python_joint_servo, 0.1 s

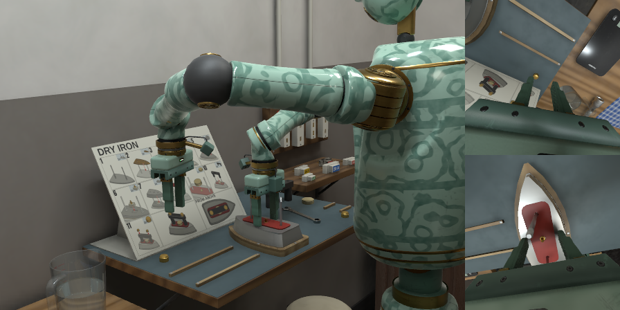R joints 84 4 -101 92 107 -94 129, 381 49 65, -2 1 -100, -18 -98 -1, 60. L joints 111 47 -120 96 -105 84 24, 496 282 152, 0 0 -100, -7 100 0, 36. Torso joints 373. Base. Camera -249 1285 525, 49 -84 -21, -87 -50 -3
right.servo_j([1.463, 0.070, -1.764, 1.613, 1.864, -1.632, 2.253])
right.gripper.move(0.060)
left.servo_j([1.932, 0.821, -2.093, 1.667, -1.830, 1.467, 0.418])
left.gripper.move(0.036)
torso.move(0.373)
base.move(0.000, 0.000, 0.000)

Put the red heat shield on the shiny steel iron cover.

right.servo_j([1.515, 0.115, -1.750, 1.677, 1.915, -1.652, 2.270])
